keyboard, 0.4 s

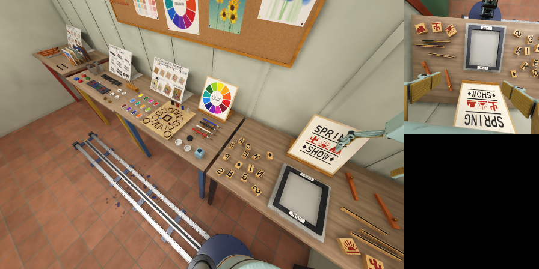R 680 524 268, 0 100 -1, -77 1 64, 176. Base. Head 40 52. Camera 817, 0 78 62, 100 0 0

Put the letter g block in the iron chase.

B 5 -72 9.9
